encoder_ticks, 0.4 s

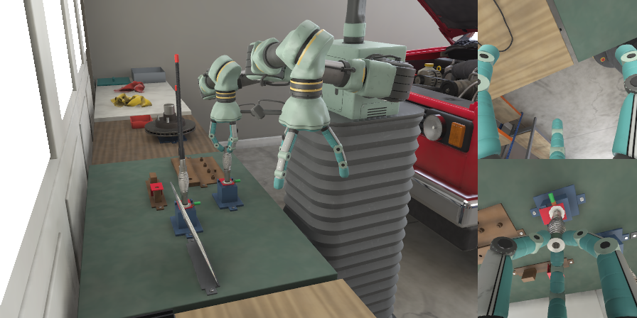R joints 75 20 -69 112 -153 142 173, 429 -54 188, 0 0 -100, 77 64 0, 16, tips 0 -18 146, 14 7 146, -13 7 146. L joints 99 -11 79 97 -56 -127 47, 444 443 303, 0 0 -100, 0 -100 0, 142, tips 0 82 147, 71 -41 147, -71 -41 147. Torso joints 450. Base. Camera 840 1120 617, -34 -87 -35, -93 36 0
2903,2277,1266,3322,308,3660,4014,16,0,-18,146,14,7,146,-13,7,146,3178,1918,2943,3154,1416,601,2587,142,0,82,147,71,-41,147,-71,-41,147,450,0,0,2048

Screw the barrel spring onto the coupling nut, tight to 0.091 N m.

2937,2288,1221,3322,387,3581,3781,26,0,-22,146,17,9,146,-17,10,146,3177,1918,2943,3154,1416,601,2587,142,0,82,147,71,-41,147,-71,-41,147,450,0,0,2048
